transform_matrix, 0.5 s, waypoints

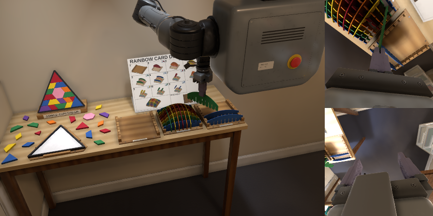R 465 -437 411, 0 0 -100, 0 -100 0, 94. L 373 56 156, 0 0 -100, 53 -85 0, 2. Base. Camera -777 505 840, 83 -18 -53, -23 -97 -4
right matrix: 1.000 0.000 0.001 0.465 0.000 -1.000 0.001 -0.437 0.001 -0.001 -1.000 0.411; gripper: 0.094
left matrix: 0.846 0.533 -0.005 0.373 0.533 -0.846 0.000 0.056 -0.004 -0.003 -1.000 0.156; gripper: 0.002
base: 0.000 0.000 0.000

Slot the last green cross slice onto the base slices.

right matrix: 1.000 0.000 0.000 0.465 0.000 -1.000 0.000 -0.437 0.000 0.000 -1.000 0.411
left matrix: 1.000 -0.009 -0.004 0.399 -0.009 -1.000 0.001 0.114 -0.004 -0.001 -1.000 0.151; gripper: 0.000
